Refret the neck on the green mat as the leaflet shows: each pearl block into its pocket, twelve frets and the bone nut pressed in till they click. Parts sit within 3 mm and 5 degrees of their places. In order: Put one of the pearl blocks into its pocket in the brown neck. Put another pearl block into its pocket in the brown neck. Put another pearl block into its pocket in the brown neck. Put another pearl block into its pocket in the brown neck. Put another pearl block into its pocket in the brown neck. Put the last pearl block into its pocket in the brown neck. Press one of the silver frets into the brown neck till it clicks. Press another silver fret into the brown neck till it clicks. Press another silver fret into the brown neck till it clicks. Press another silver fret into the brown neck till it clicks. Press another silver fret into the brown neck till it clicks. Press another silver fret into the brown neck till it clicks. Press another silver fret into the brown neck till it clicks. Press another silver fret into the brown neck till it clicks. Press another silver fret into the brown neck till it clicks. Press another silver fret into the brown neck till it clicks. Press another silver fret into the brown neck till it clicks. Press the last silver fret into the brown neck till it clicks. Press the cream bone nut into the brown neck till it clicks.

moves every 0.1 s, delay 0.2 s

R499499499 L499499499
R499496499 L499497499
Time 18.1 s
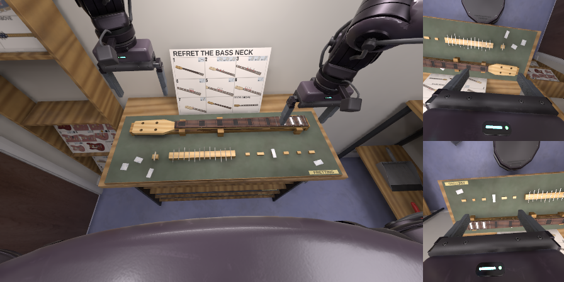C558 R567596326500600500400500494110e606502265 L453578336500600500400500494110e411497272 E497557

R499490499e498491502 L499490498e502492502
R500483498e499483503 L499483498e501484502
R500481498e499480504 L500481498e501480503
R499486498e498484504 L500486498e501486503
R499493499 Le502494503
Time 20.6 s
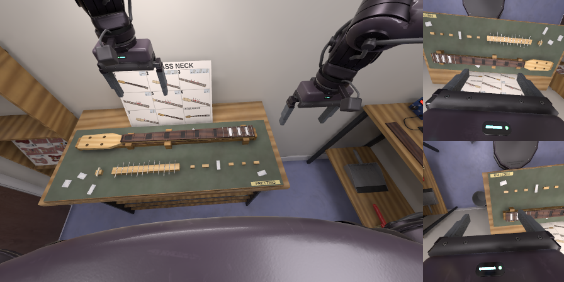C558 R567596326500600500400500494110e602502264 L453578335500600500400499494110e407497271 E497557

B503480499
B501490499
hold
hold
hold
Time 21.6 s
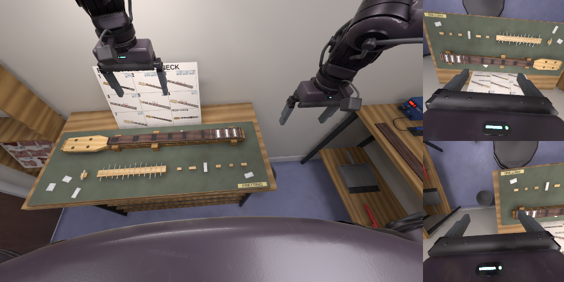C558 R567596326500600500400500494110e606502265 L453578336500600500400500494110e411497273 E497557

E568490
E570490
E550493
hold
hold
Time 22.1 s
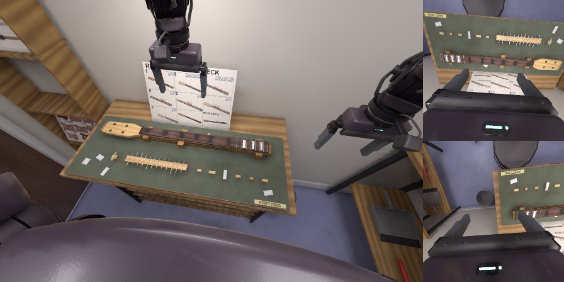C555 R592597302500600500403500523110e612503232 L486579344500600500403500523110e427498296 E514555

hold
hold
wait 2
L497502499500500500460
L495504500500500500460
L491510503500500500460
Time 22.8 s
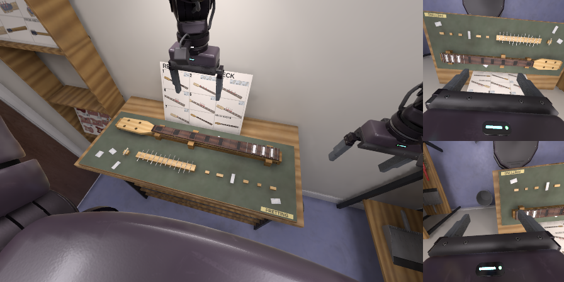C555 R595597298500600500404500527110e611503228 L489579345500600500404500527110e429498299 E516554

L486516505
R498499499 L479523507
L474529510500500500460
L470534512500499500461e483522512
L468538512499499500500e481526513
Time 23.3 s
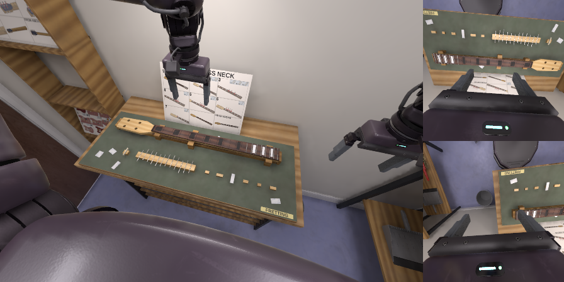C555 R594597298500600500404500527110e611503228 L482588348499600500404500527082e425501301 E516554

L467539513500500499500e479530512
L467539514502500499500e479529509
L467538513e481530508
L467537512e484532508
L470535511e487529506
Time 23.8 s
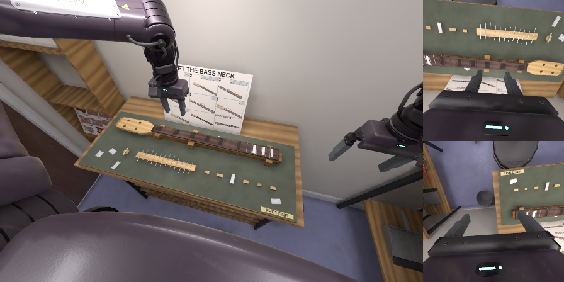C555 R594597298500600500404500527110e612503227 L465609355501600500404501526050e414515306 E516554

L474531511e491526505
L479525508e493522504
L484518505e496515503
L490510503
L495505501
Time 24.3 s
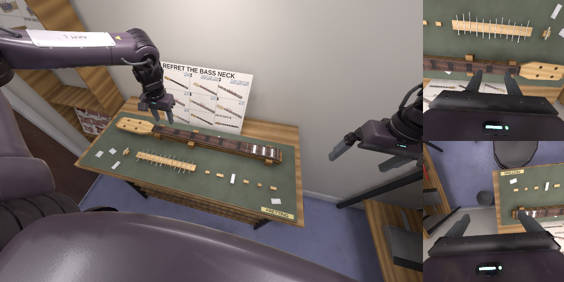C555 R594597298500600500404500527110e612503227 L451627361500600500403501526050e406530308 E516554

hold
hold
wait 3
L500498498
hold
hold
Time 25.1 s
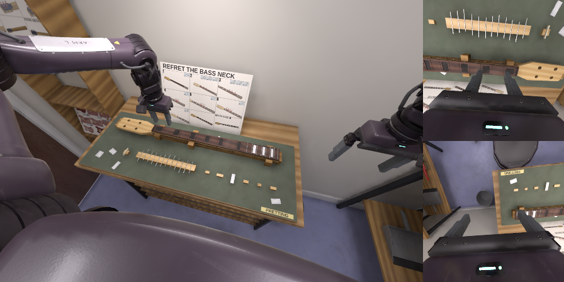C555 R594597298500600500404500527110e612503228 L449629362500600500403500526050e405532308 E516554

L499499498
hold
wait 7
L499499498500500501494
L496499498
L491499497500501500500
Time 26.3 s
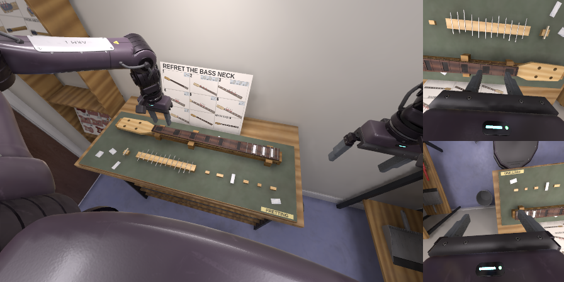C555 R594597298500600500404500527110e612503228 L448629362500600500403500526050e404532308 E516554

L485500496
L477500494500501500500e486507491
L470499493500501500500e482510488
L464499492500502500500
L460499491500502500500
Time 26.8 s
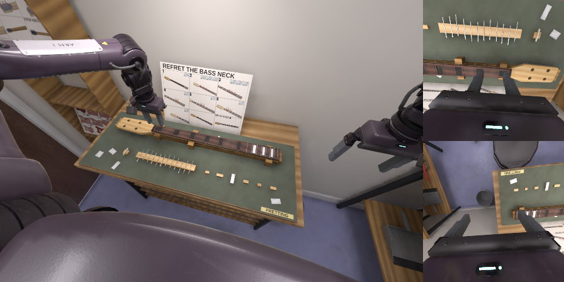C555 R594597298500600500404500527110e611503228 L440629360500600500404500528044e400533305 E516554

L457500490500502500500
L456500490500502500500
L456500490500502500500
L456501491500502501500
L456505491500503501500
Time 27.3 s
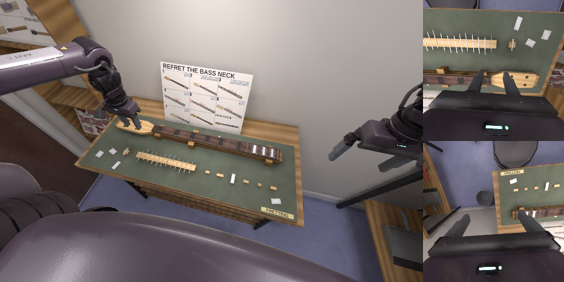C555 R594597298500600500404500527110e612503228 L417629356501600500405501531044e387539293 E516554

L456510490
L456516490500502500500
L456522490500503500500e492515488
L457528490
L458531490501502501500
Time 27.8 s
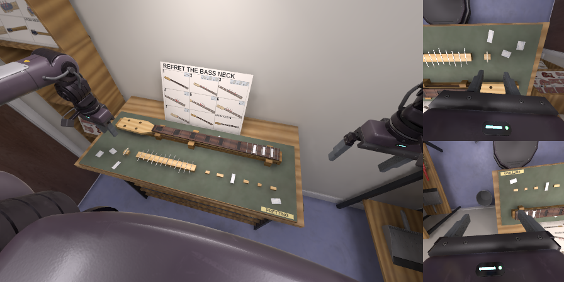C555 R595597298500600500404500527110e612503228 L390636351501600500407501537044e379548281 E516554

L462533492501503501500
L467533492
Re500500503 L475529494500501501500e504506508
L481524495e505508509
L488519496e505506508
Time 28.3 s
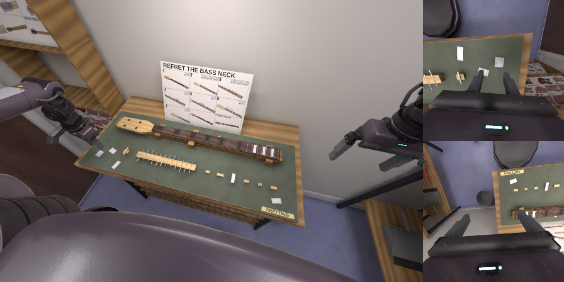C555 R595596298500600500404500527110e612503228 L370654347500600500408500540044e379552281 E516554

L494513498501500500500
L498508498
L500503498
hold
hold
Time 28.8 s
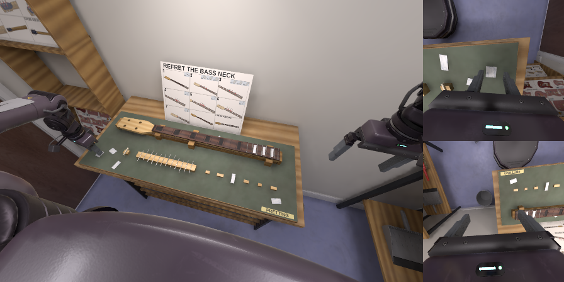C555 R595597298500600500404500527110e612503228 L367662346500600500408500540044e380554283 E516554

L501499499
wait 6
L504501498500500500494
L506503498
L505505499
L502507499
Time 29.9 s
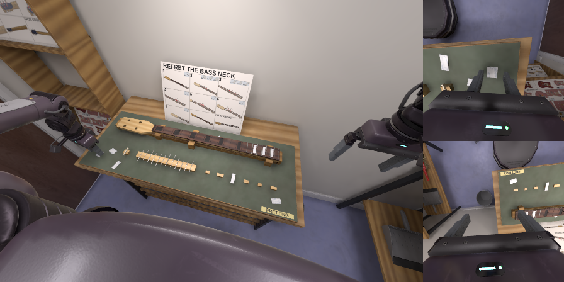C555 R595597298500600500404500527110e612503228 L367663346500600500408500540044e380554283 E516554

L501508498
L500507498
hold
L500501499
hold
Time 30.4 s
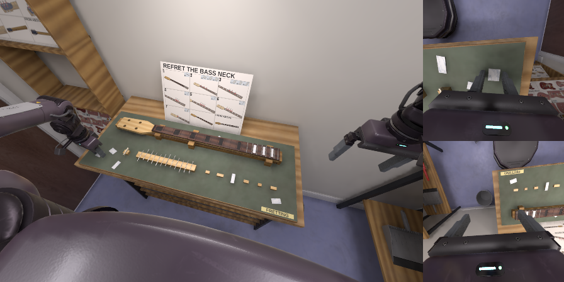C555 R595597298500600500404500527110e612503228 L368666346500600500408500540038e381555285 E516554

hold
L500500499
L500498499
hold
hold
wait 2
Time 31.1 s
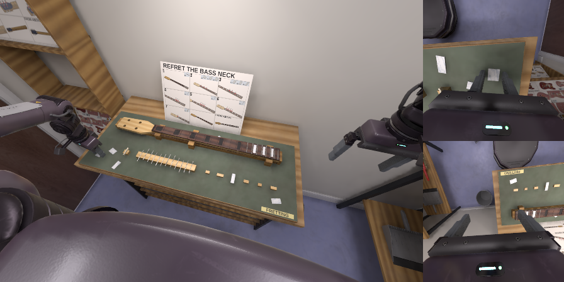C555 R595597298500600500404500527110e612503228 L368666346500600500408500540038e381555285 E516554

hold
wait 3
L501499499500500500462
hold
hold
hold
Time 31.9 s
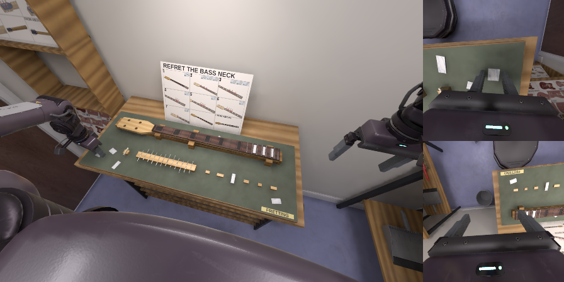C555 R595597298500600500404500527110e612503228 L368666346500600500408500540038e381555285 E516554

hold
hold
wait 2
L501497499
L501495499
L503491499
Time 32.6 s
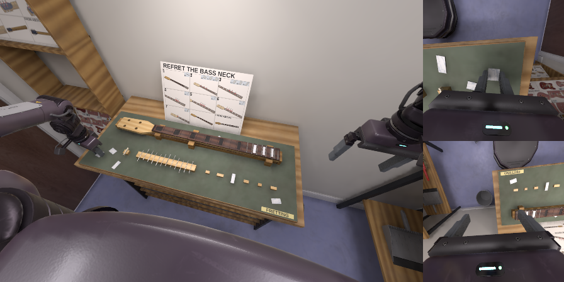C555 R595597298500600500404500527110e612503228 L368666346500600500408500540025e381555285 E516554

L507486500
L514481502
L523477504500499500500
L532477506500498500500
L540481509500498500500
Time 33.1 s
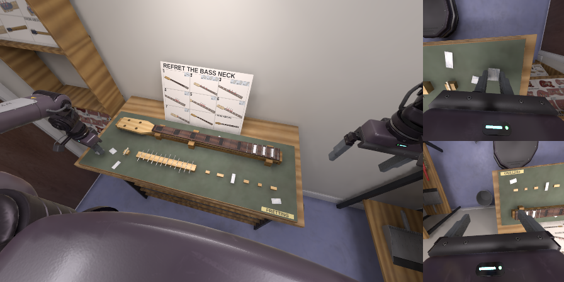C555 R595597298500600500404500527110e612503228 L373659347500600500408500540025e380553282 E516554

L546486511500498500500
L550492512500498500500
L551496512500498500500
L552498512500497499500
L551499511500497499500e518497526
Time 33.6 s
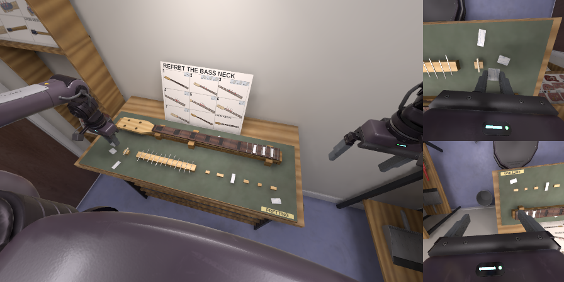C555 R595597298500600500404500527110e612503228 L396652354500600500407499536025e383552288 E516554

L551499511500498500500
L552498512500498500500
L551499512500498500500
L550499511500497500500
L551499511e531501525
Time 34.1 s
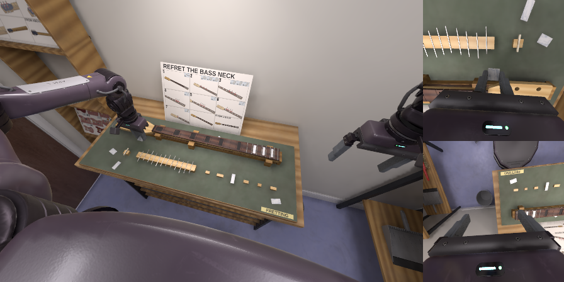C555 R595597298500600500404500527110e612503228 L422652360500600500405500532025e392552300 E516554

L548499511501498499500e531500525
L543498510501497499500
L536499508500497500500
L527500505
L519499503
